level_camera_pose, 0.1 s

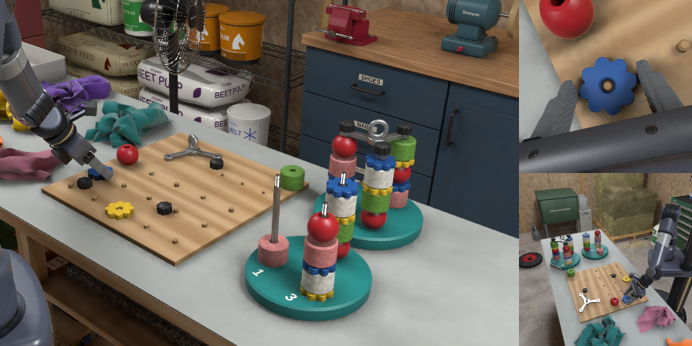R -336 689 1348, 48 80 36, 60 0 -80, 63. Base. Camera 719, 2 45 89, 100 -4 0
R416672587548580536560500420063 B500500500

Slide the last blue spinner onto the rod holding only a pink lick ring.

R416672587548580536560500420023
